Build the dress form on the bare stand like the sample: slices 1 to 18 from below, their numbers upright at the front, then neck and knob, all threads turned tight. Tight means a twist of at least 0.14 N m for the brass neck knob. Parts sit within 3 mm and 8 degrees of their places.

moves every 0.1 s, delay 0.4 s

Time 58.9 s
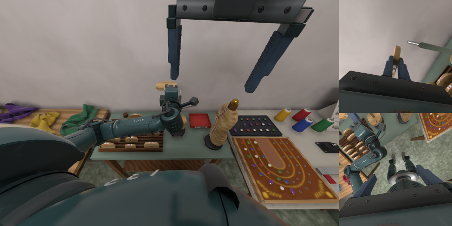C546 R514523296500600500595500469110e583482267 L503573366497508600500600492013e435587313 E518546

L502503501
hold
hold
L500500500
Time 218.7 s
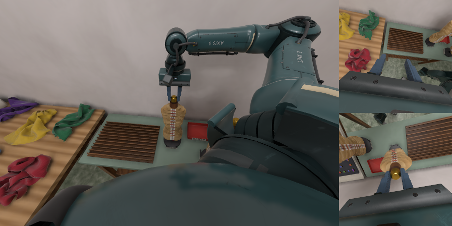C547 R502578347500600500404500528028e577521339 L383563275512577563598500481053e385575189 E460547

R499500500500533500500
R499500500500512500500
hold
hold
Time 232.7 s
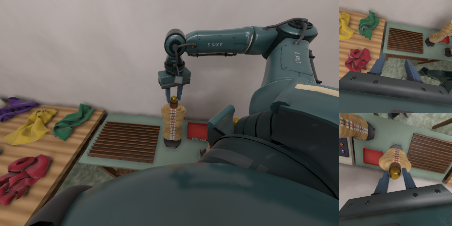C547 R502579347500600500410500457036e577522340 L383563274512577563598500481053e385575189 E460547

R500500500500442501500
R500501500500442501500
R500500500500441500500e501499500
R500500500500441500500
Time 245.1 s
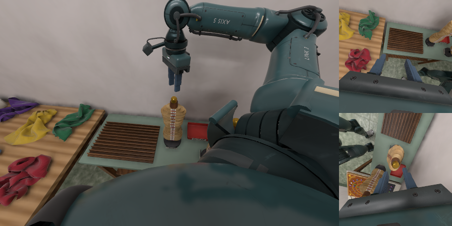C547 R502562347500600499457500590039e577517339 L383563274512577563598500481053e385575188 E460547

hold
hold
hold
hold
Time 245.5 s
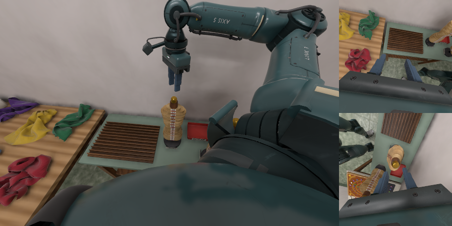C547 R502562347500600499457500590039e577517339 L383563274512577563598500481053e385575188 E460547

hold
hold
hold
hold
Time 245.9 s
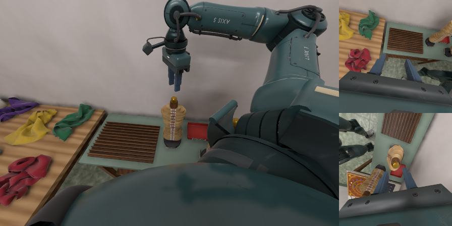C547 R502562347500600499457500590039e577517339 L383563274512577563598500481053e385575188 E460547

done
